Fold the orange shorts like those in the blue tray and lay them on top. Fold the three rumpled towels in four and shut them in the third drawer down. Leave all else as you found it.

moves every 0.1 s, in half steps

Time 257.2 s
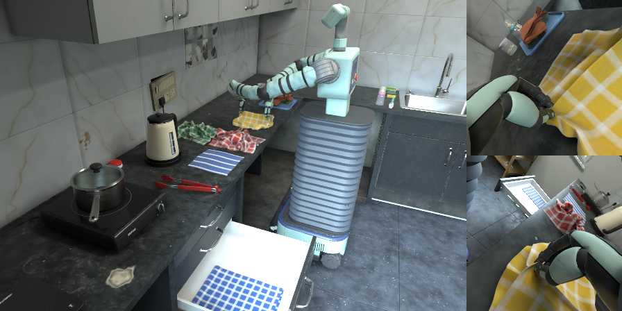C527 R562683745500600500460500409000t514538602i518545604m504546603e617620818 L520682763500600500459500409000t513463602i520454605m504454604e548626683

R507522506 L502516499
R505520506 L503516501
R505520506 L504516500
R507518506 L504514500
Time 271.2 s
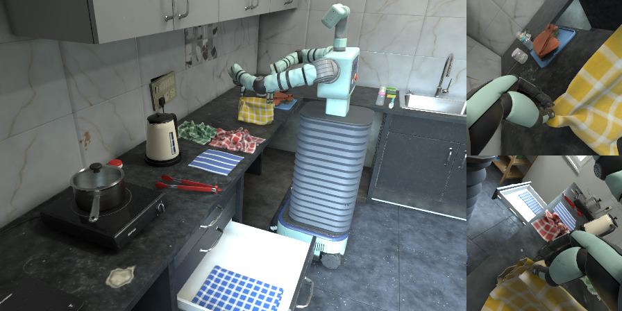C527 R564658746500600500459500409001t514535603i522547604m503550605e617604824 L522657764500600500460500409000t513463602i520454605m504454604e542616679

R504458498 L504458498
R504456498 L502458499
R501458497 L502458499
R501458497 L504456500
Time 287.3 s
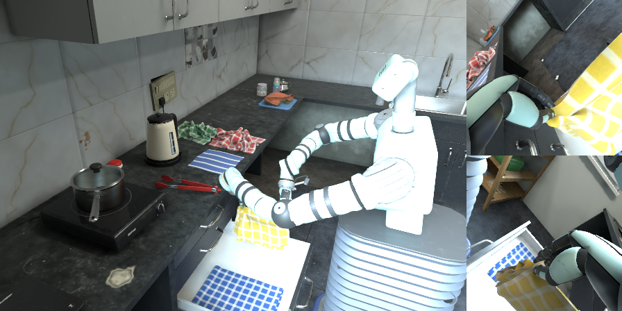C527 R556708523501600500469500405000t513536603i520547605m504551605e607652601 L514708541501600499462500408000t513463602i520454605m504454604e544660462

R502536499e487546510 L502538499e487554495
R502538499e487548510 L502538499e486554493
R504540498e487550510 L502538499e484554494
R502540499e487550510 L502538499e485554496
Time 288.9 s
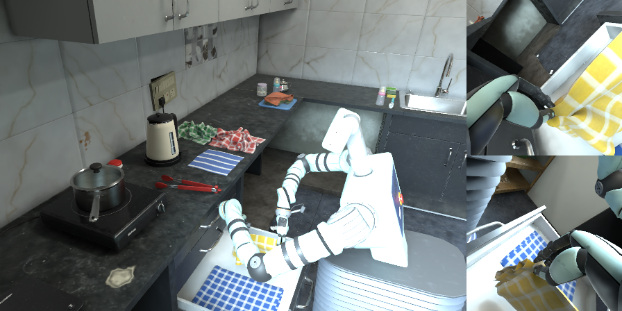C527 R556743523501600500469500405000t513536603i520547605m504551605e593694611 L514742541500600500462500407000t513463602i520454605m504454604e527706453

R502500499e493506503 L502498499e490504502
R504496498e500498500 L504494498
Re502500499
L502502499
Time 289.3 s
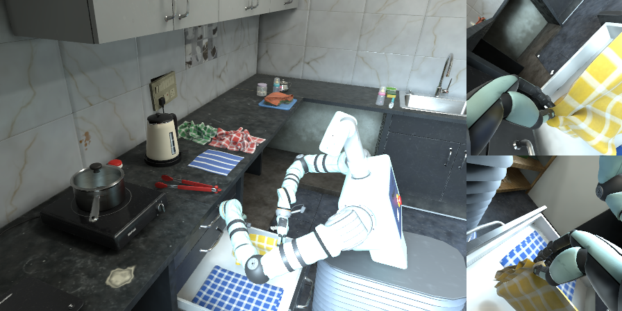C527 R556742523500600500469500405000t513536603i520547605m504551605e591694612 L515742541500600500462501407000t513463602i520454605m504454604e526706452

hold
hold
hold
hold
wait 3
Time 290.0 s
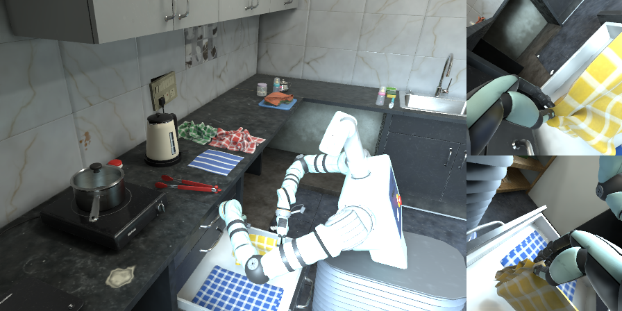C527 R556743523500600500470500405000t513536603i520547605m504551605e591694612 L514742541501600500462501408000t513463602i520454605m504454604e526707452

hold
R495502483 L494502485499500503500
R486504469 L487508471
R487508471 L487512471500502500500
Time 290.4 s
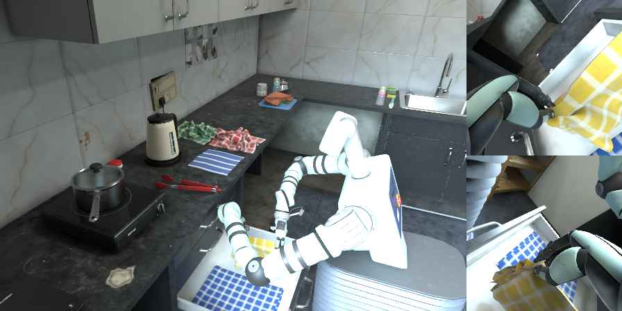C527 R554744519500600500470500405000t513536603i520547605m504551605e589695608 L512744537499600500462500408000t513463602i520454605m504454604e526707449

R492512477 L491514480
R496516486 L497516488
R499518494498498501500 L499520494
R503520503 L504524505
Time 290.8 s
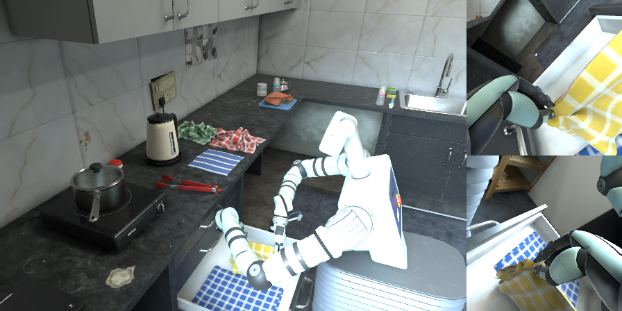C527 R553748516500600500470500404000t513536603i520547605m504551605e588698605 L511748535500600500461500408000t513463602i520454605m504454604e527708448

R508526512 L508526514
R512530521 L512530521
R514532527 L516532526
R516534530 L515534528
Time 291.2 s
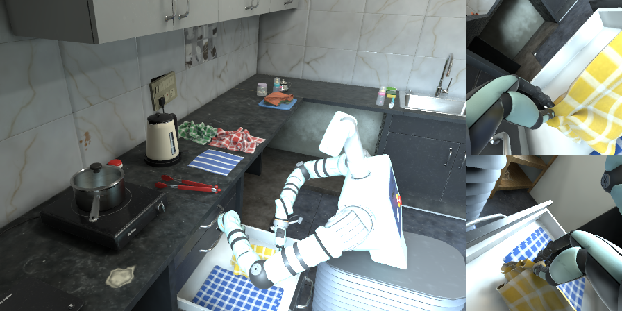C527 R555756521500600499470499404000t513536603i520547605m504551605e593702608 L514756540500600500461500408000t513463602i520454605m504454604e529712452

R516536530 L515534528
R516536530 L516534530
R516534532 L516534532
R516534532 L516534532
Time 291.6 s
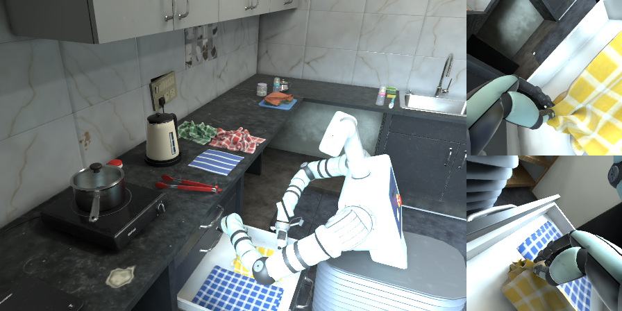C527 R559764528500600499470499404000t513536603i520547605m504551605e600705612 L517764548500600500461500408000t513463602i520454605m504454604e533715459

R516536532 L516534532
R516534530 L516532532
R516532530 L515530528
R514530527 L514530527
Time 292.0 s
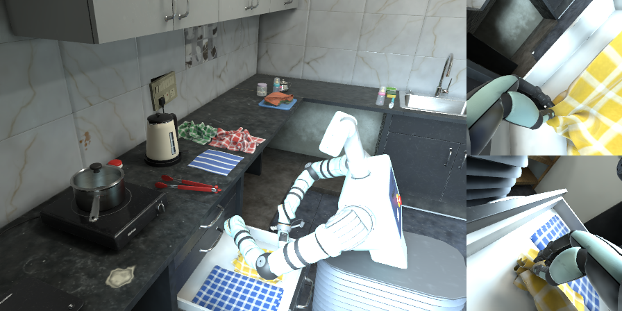C527 R562772535500600499470499404000t513536603i520547605m504551605e606706615 L520773554500600500461500408000t513463602i520454605m504454604e536718467

R513530525 L513528525
R512528523 L511526524
R512526523 L512526523
R512526523 L514524522
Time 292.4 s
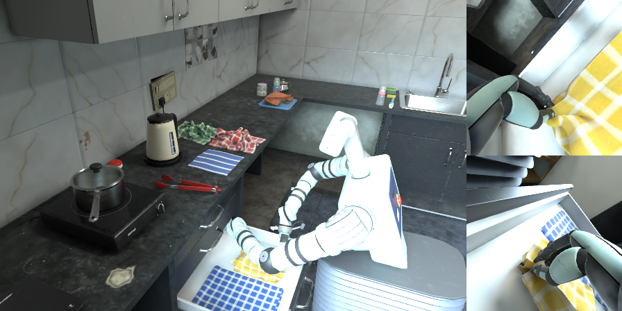C527 R564779541500600499470499404000t513536603i520547605m504551605e611708616 L523779560500600500461500408000t513463602i520454605m504454604e540719474

R512526521 L512524521
R512524521 L511524519
R512524521 L511522519
R511522519 L511520519
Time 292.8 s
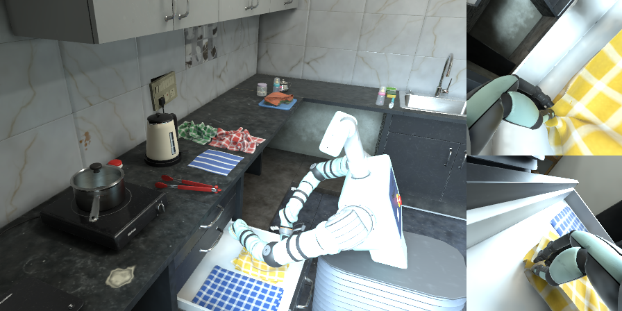C527 R567785546500600499470499404000t513536603i520547605m504551605e614708617 L525786565500600500461500408000t513463603i520454605m504454604e543718482

R509520516 L511518515i496519491
R506510508 L508510508
hold
R502502499 Lt504476487
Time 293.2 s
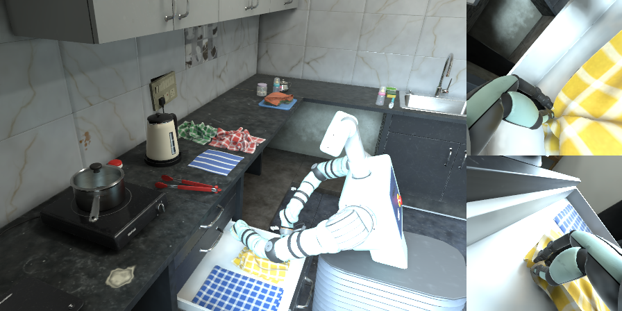C527 R568787548500600499470499404000t513536603i520547605m504551605e616709618 L526788567500600500461500408000t512463603i519455605m504454604e546717486

Li497519490
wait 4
Lm500510495
hold
hold
R503500501t503523488 L501496497
Rt502514493i497490495m500492497 L500496500t503486493i498513494m500506497
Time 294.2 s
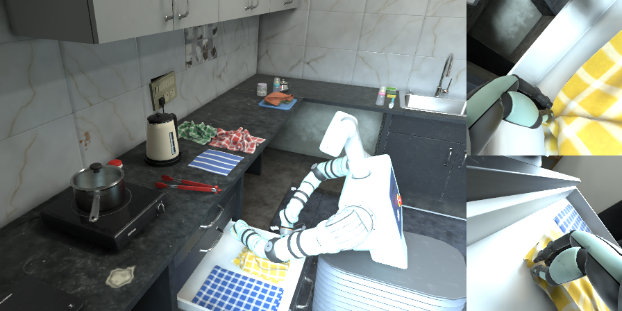C527 R568787548500600499470499404000t513536603i520547605m504551605e616709618 L526788567500600500461500408000t512462603i518454605m504453605e546718486

R503498501t500501500i498499499m500497499 L501496502t501501500i499502499m500499500
R503498503t500492502i498504501m500501500 L503496501t501508502i500498500m500498501
R503498503t500489502i499507501m500503500 L504494500t501514502i500493500m500493501
R503496501t500491501i499505501m500502500 L505494502t501511502i500496500m500496500
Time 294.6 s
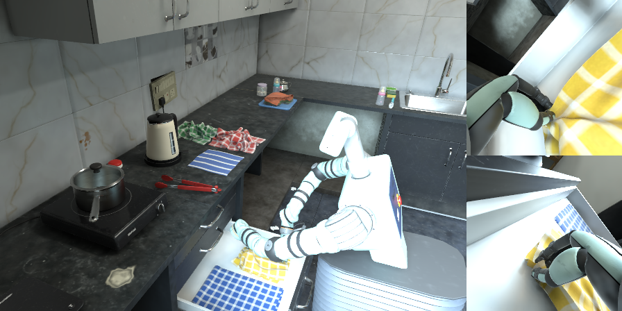C527 R568787549500600499470499404009t513529604i518551605m503552605e616708618 L526788568500600500461500408004t512468604i518451605m503451605e546717487

R503494501t500491500i500507500m500506500 L505494502t501514501i500493500m500493500
R503494503t500498500i500502500m500504500 L505492502t501508501i500498500m500498500
R503492503t500495500i500505500m501508500 L506492504t501512500i500494500m500494500
R506492504t500497500m501507500 L504492505t500510499i500495500
